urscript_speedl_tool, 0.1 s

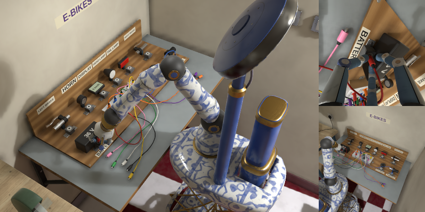R -297 1324 1066, -38 89 25, -75 -45 48, 21, tips 0 -17 147, 17 10 148, -16 10 147. Base. Camera 1387, -1 72 69, 100 1 0

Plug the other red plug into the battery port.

speedl(in_tool([0.000, 0.000, 0.000, -0.03, -0.03, 0.03]), a=5)
rq_move(218)
set_thumb([0.000, 0.000, 0.000])
set_index([-0.014, 0.000, -0.007])
set_middle([0.007, -0.011, -0.009])
set_base([0.000, 0.000, 0.00])
